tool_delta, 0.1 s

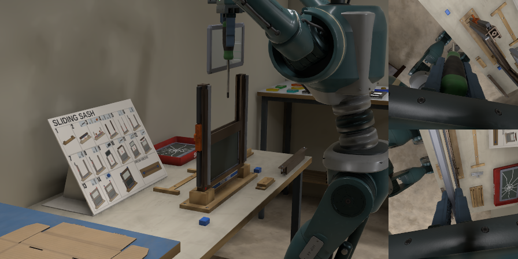R 101 43 1661, 1 100 2, -89 0 45, 9. L 90 72 1417, 0 100 0, -15 0 99, 29. Base. Camera 558, 0 21 98, 100 0 0

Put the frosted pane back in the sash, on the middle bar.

R526497507500501500491 L500500500500500500471 B500500500
